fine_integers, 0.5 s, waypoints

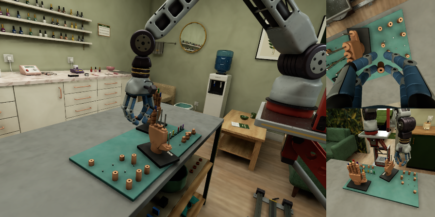R 637 410 187, 0 0 -100, 34 94 0, 13, tips 18 -14 147, 18 14 146, -18 16 147, -18 -15 147. Camera 269 859 412, 49 -82 -30, -84 -53 9
63705,41022,18713,5383,30911,36,1291,1842,-1446,14670,1842,1445,14644,-1843,1560,14735,-1842,-1533,14725

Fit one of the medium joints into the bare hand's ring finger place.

61041,32842,24104,5397,30935,-46,1328,1842,-1461,14673,1842,1478,14655,-1842,1139,14568,-1842,-1144,14527
